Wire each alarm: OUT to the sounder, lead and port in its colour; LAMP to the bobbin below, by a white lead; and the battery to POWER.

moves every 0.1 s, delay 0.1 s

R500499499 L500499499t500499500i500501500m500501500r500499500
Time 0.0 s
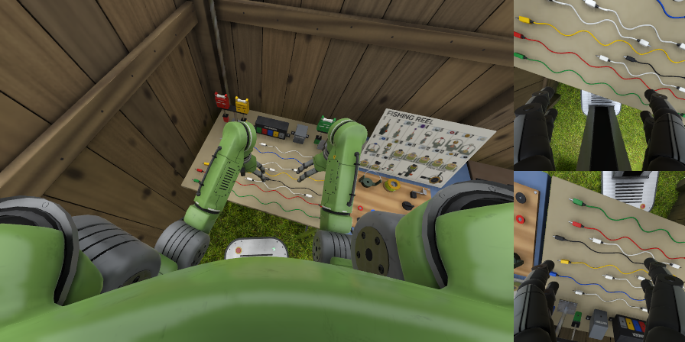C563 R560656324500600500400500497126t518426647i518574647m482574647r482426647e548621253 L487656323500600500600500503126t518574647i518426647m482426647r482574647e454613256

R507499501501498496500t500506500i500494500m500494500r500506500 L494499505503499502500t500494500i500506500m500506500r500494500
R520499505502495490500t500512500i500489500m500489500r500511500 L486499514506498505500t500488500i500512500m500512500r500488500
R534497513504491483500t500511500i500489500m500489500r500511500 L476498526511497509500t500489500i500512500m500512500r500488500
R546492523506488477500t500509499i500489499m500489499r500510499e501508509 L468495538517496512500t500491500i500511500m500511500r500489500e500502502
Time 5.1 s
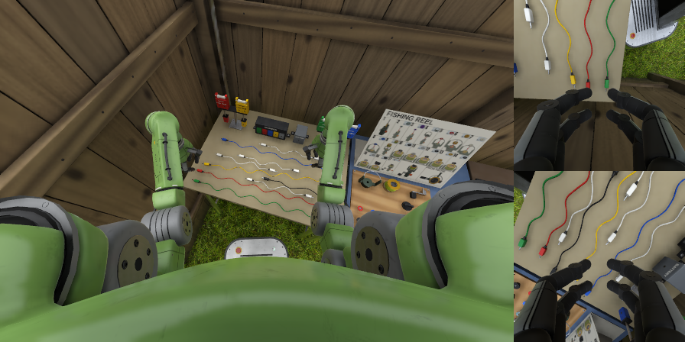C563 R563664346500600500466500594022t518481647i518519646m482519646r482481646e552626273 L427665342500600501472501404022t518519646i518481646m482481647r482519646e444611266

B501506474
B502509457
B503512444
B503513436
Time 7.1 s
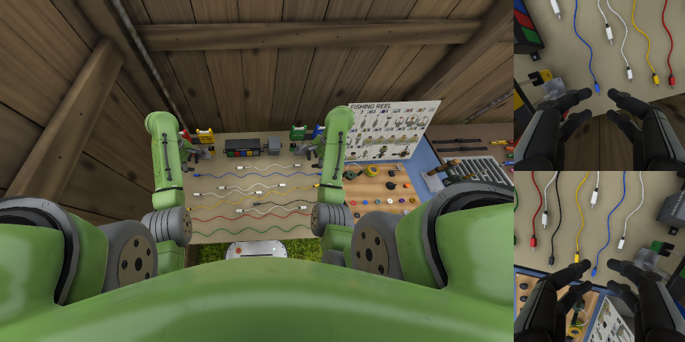C563 R564664344501600500466501594022t518481647i518519646m482519646r482481646e553626270 L427665340500600501472501404022t518519646i518481646m482481646r482519646e445610262

hold
hold
hold
hold
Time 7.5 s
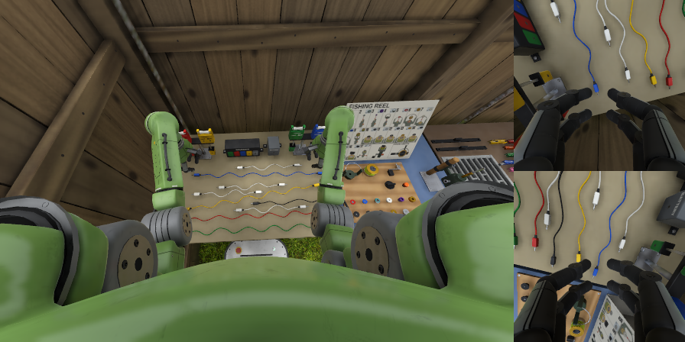C563 R563664346500600501466500594022t518481647i518519646m482519646r482481646e551626274 L426664342500600502472501404022t518519646i518481646m482481646r482519646e443611268

hold
hold
hold
hold
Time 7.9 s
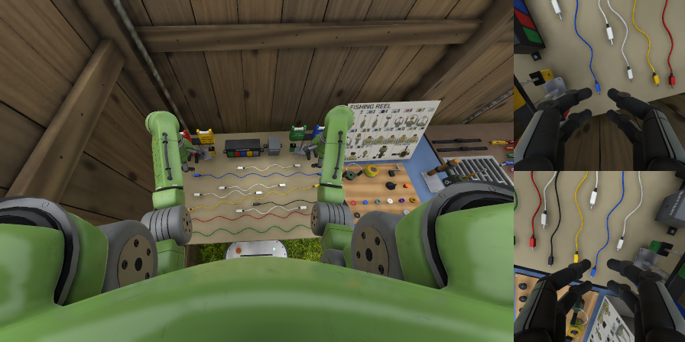C563 R563664345500600500466500594022t518481647i518519646m482519646r482481646e552626272 L427665341500600501472501404022t518519646i518481646m482481647r482519646e444610265

hold
R498503502500501500500 L510503502500498500500
R494508506500503500500 L521508506500497500500
R491514508500506500500e498502505 L533512510500495500500
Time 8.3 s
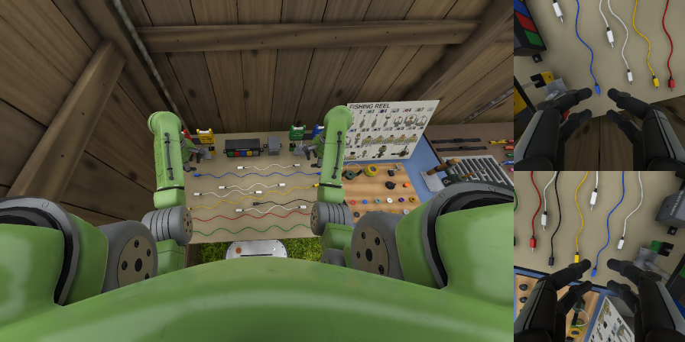C563 R562666347500600500467500595022t518481647i518519646m482519646r482481646e551627274 L431666343500600501474501403022t518519646i518481646m482481647r482519646e445611267

R488517510500507500500e497501505 L543513512500492500500
R487518511501508500500 L549513512500491500500
R486518511501509500500 L552513513500491499500
R486519512501509500500 L553513513500491499500
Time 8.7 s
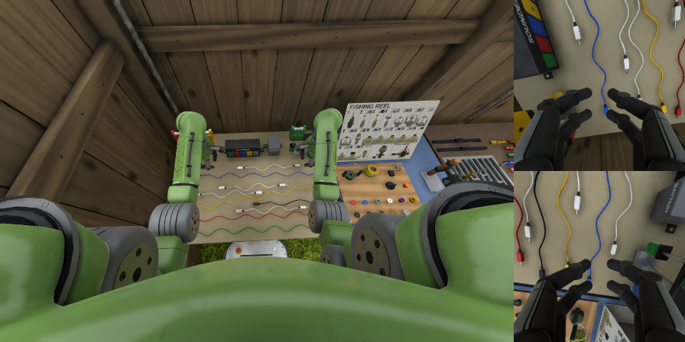C563 R556675352500600500481500598022t518481647i518519646m482519646r482481646e550628276 L454673349499600500488500401022t518519646i518481646m482481646r482519646e449611271

R486520512500509500500 L553514514500491499500
R486520512500508501500 L551516514500491499500
R487519511501508501500 L549519513501492499500
R489517509501506500500 L540521510501493500500
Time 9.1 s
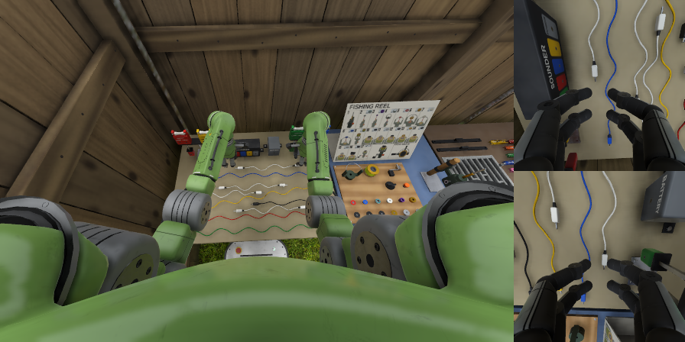C563 R551683357500600499492501600022t518481647i518519646m482519646r482481646e548628280 L473679354500600500499500400022t518519646i518481646m482481647r482519646e457611279

R491515506501504500500 L530522507501495500500
R494511504501503500500 L520519505
R496508502 L513515503501499499500
L505508500
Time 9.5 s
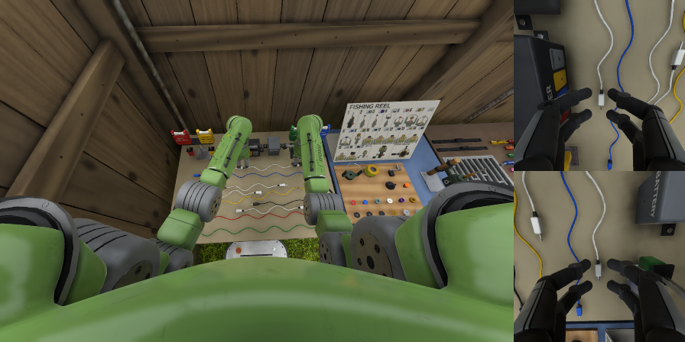C563 R548688359500600500496500600022t518481647i518519646m482519646r482481646e547629282 L483688357499600500504500400022t518519646i518481646m482481647r482519646e461612284

L501502499
R499499499
hold
hold
hold
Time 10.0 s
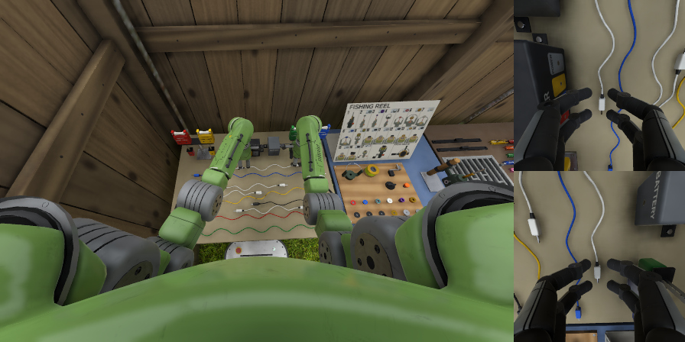C563 R548689360500600500496500600022t518481647i518519646m482519646r482481646e547629282 L484689357500600500504500400022t518519646i518481646m482481647r482519646e461612284

hold
L499499498
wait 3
R499505497 L499505498
R498511496 L498511496
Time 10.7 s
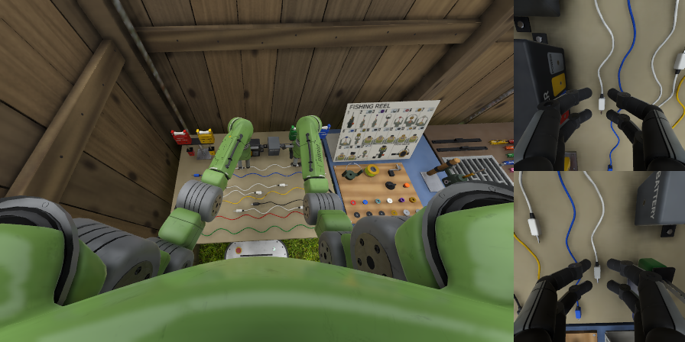C563 R548689360500600500496500600022t518481647i518519646m482519646r482481646e547629282 L484689357500600500504501400022t518519646i518481646m482481646r482519646e461613284

R498515496500499500500 L498516495
R497516497 L498518496
R498516497 L498516497
R499514498 L499513498
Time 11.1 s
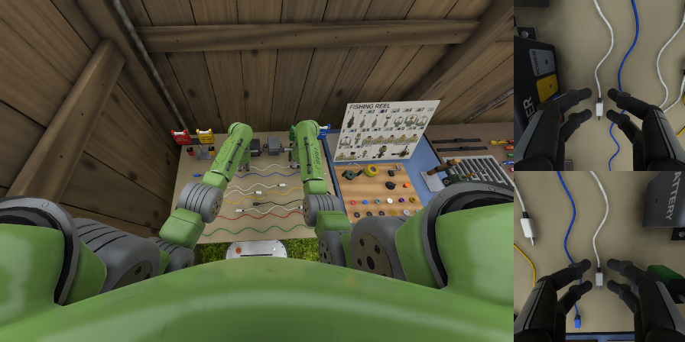C563 R547696358500600500495500600022t518481647i518519646m482519646r482481646e547631281 L483696356500600500504500400022t518519646i518481646m482481646r482519646e461615284

R500510499 L499510499
R500506499 L500507499
R500503499 L500503499
hold
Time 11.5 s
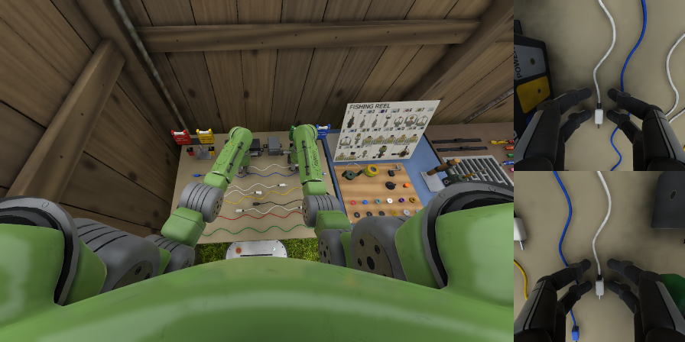C563 R547700358500600500495500600022t518481647i518519646m482519646r482481646e547631281 L483700356499600500504500400021t518519646i518482646m482481646r482519646e461616284

hold
Rt500503500i500498500m500498500r500502500 Lt500498500i500502500m500502500r500498500
Rt500505500i500495500m500495500r500504500 Lt500496500i500504500m500505500r500496500
hold
Rt500505500i500495500m500495500r500505500 Lt500496500i500504500m500505500r500496500
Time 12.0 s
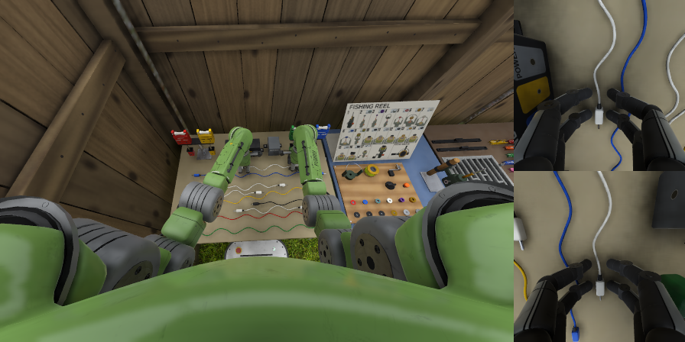C563 R547700359500600500495500600017t518484647i518517646m482517646r482483646e547631282 L483700356500600501504501400017t518516646i518483646m482483646r482517646e461616285

Rt500505500i500495500m500495500r500505500 Lt500496500i500504500m500505500r500496500
Rt500505500i500495500m500495500 Lt500496500i500504500m500505500r500496500
Rt500505500i500495500m500499500r500500501 Lt500496500i500504500m500505500r500496500
Rt500505500i500495500 Lt500496500i500504500m500499500r500501500
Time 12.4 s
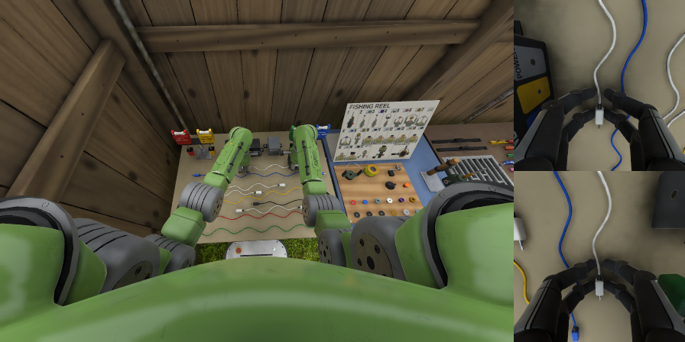C563 R547700359500600500495500600006t518490647i518511647m482513647r482486647e547631282 L483700356500600501504501400008t518512646i518488646m482487647r482514647e461616285

Rt500505500i500495500m500501500r500500499 Lt500496501i500504501m500499500
Rt500505500i500495500 Lt500496500i500504500
Rt500506500i500494500 Lt500496500i500505500
Rt500507499i500493499 Lt500494500i500506500
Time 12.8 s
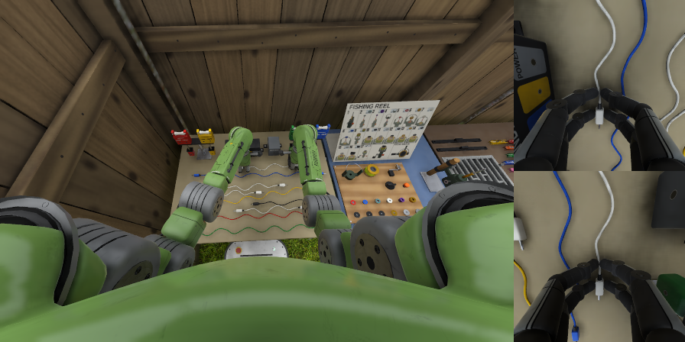C563 R547700359500600500495500600000t518493648i518508648m482514647r482486646e547631282 L483700356500600501504501400000t518508647i518491647m482487647r482515647e461616285

Rt500503498i500497498m500498499
Rt500520489i500474485m500475488r500523490 L499502498499500500500t500493499i500507499
Rt500534476i500455465m500457470r500542472 Lt500489494i500515492m500514494r500487495
Rt500542465i500446447m500448454r500551456 Lt500473483i500537475m500536479r500465480
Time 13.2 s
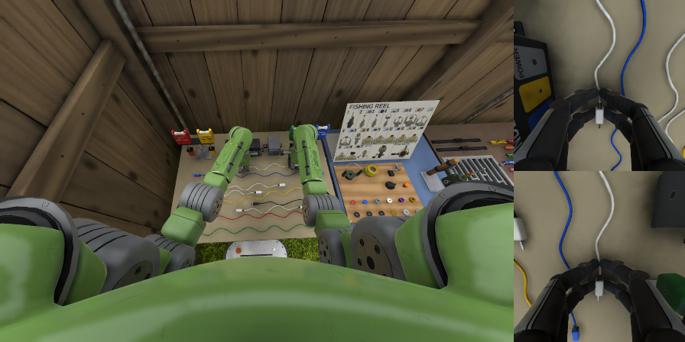C563 R547700359500600500495500600000t518495647i518506647m482511646r482488646e547631282 L483699356500600500504500400000t518506648i518492648m482487647r482515647e461616285

Ri500448448 Lt500461469i500551453m500550459r500451461
Rt500540467i500449449r500549457 Lt500460467i500552448m500551454r500449455
Rm500450455 L500501498t500462468i500551449r500450456
hold
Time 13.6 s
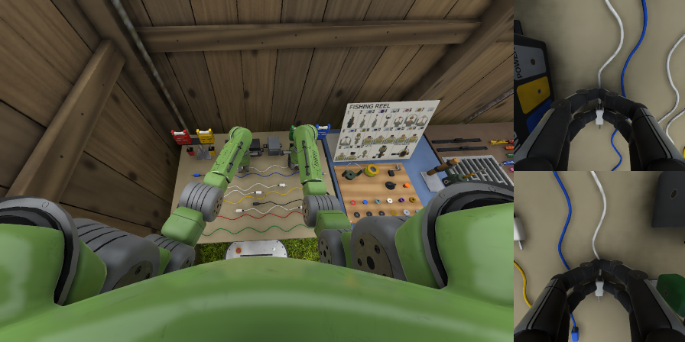C563 R547700359500600500495500600000t519496647i518505646m482511645r482489645e547631281 L483700356500600500504500400000t518503646i518495646m482490645r482512645e461616285

hold
hold
hold
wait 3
R500493499 L500494499
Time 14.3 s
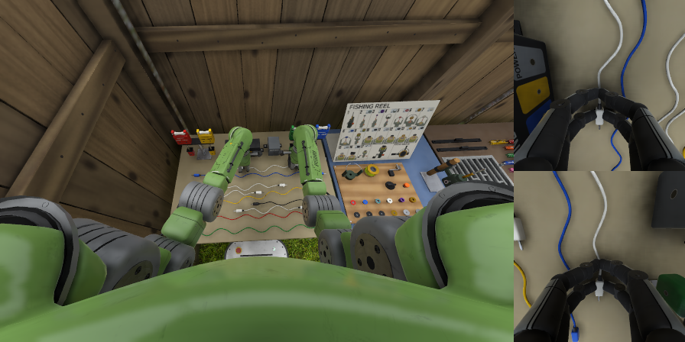C563 R547700359500600500495500600000t519496646i518505646m482511645r482489645e547631281 L483700356500600500504500400000t518503646i518494646m482490645r482512645e461616285

R499485498500498500500 L500485498500501500500
R499481498500493500500 L504477497501506500500
R498482495500486500500 L508474494502511500500
R498485494500480500500 L512476492502518500500
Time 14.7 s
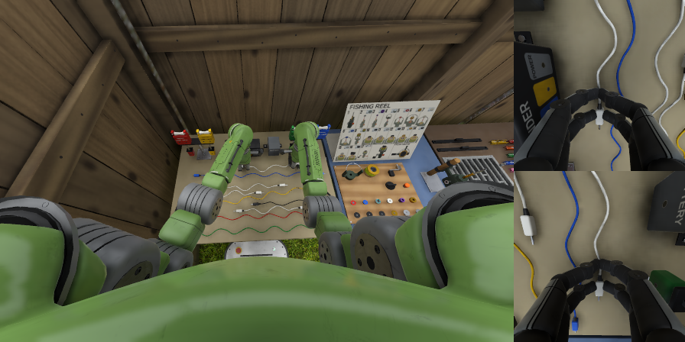C563 R547693357500600500485500599000t519496646i518505646m482511645r482489645e547631280 L485692354500600502496502400000t518503646i518494646m482490645r482512645e461614281

R498490493500476499500 L515479491503523500500
R498492494500474499500 L517480490503527499500e502502488
R499494494500472500500 L518479490503528498500e501502489
R499495494500471500500 L517479490503528498500e501501490
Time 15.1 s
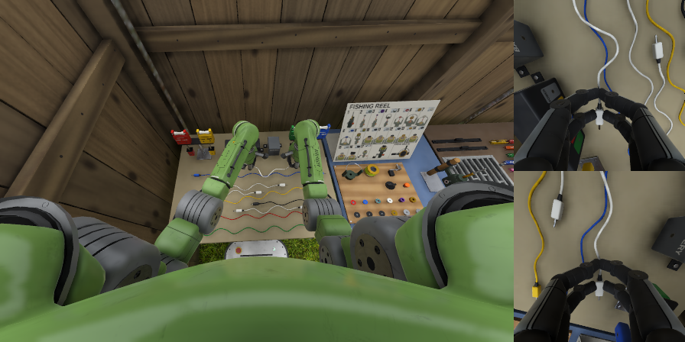C563 R546689355500600501449500586000t519496646i518505646m482511645r482489645e547631278 L492682351503600506459507409000t518503646i518494646m482490645r482512645e461614276

R499495494500472500500 L516478490503528498500
R500495494500472499500 L516478490502528498500
R500495494500472499500 L516478490502528498500
R500495494500472500500 L515479491502528497500
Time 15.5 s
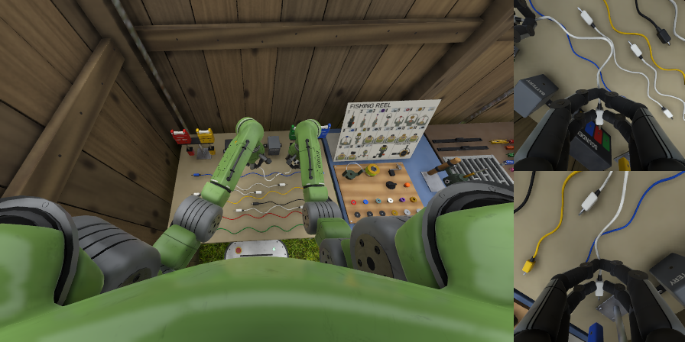C563 R546687353501600501418500557000t519496646i518505646m482511645r482489645e547632276 L499672347508599508426512434000t518503646i518494646m482490645r482512645e461613272

R500495495500472500500 L514479492502529497500
R501495496500471500500 L514479493501529497500
R501495497500472500500 L515480493501528496500
R501497499500474500500 L515485493501525496500
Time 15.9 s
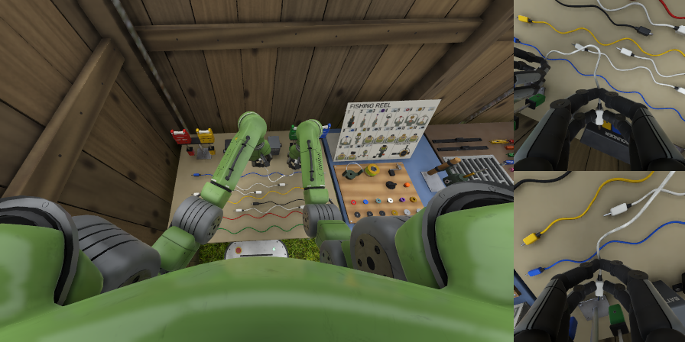C563 R546685352500600501402500518000t519496646i518505646m482511645r482489645e547633274 L506663344516599505406517471000t518503646i518494646m482490645r482512645e462611272

R501500502500477499500 L514491495500522497500
R500506509501483500500 L512500505500517498500
R499510515501490500500 L508508515500510498500
R499509517500495500500 L503508519500504499500
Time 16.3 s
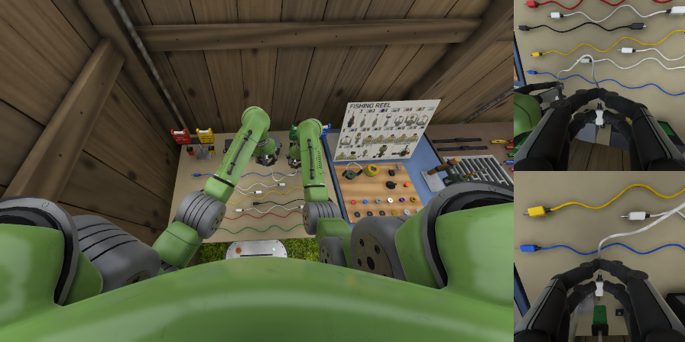C563 R546687356500600502400500492000t519496646i518505646m482511645r482489645e547633278 L511663346521598501402521496000t518503646i518494646m482490645r482512645e464610277

R499505515 L500504517
R499502508 L499500509
hold
hold
